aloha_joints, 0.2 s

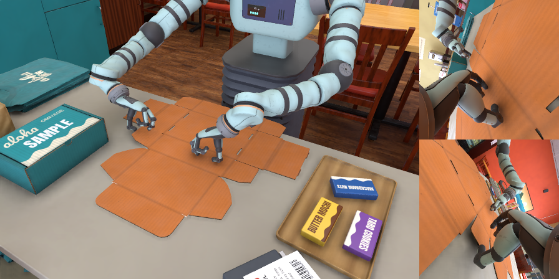R joints 53 34 -27 51 127 -82 -79, 610 -174 819, 29 33 -90, -11 94 31, 28, tips 15 10 92, 13 66 92, 5 37 63. L joints 60 24 -43 61 93 -65 -49, 610 42 802, 31 0 -95, -1 100 -1, 25, tips 13 -13 90, 13 -64 91, 5 -37 63. Torso joints 231. Base. Camera 1192 371 1373, -70 -38 -60, -48 87 1
[1.047, 0.422, -0.756, 1.064, 1.623, -1.131, -0.864, 0.31, 0.013, -0.013, 0.090, 0.013, -0.064, 0.091, 0.005, -0.037, 0.063, 0.921, 0.592, -0.469, 0.898, 2.217, -1.435, -1.371, 0.35, 0.015, 0.010, 0.092, 0.013, 0.066, 0.092, 0.005, 0.037, 0.063, 0.231, 0.000, 0.000, 0.000]

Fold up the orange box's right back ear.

[1.045, 0.415, -0.757, 1.048, 1.619, -1.125, -0.877, 0.32, 0.015, -0.013, 0.091, 0.012, -0.067, 0.094, 0.005, -0.037, 0.063, 0.931, 0.606, -0.478, 0.964, 2.206, -1.422, -1.304, 0.15, 0.014, 0.016, 0.090, 0.013, 0.066, 0.091, 0.006, 0.037, 0.063, 0.231, 0.000, 0.000, 0.000]
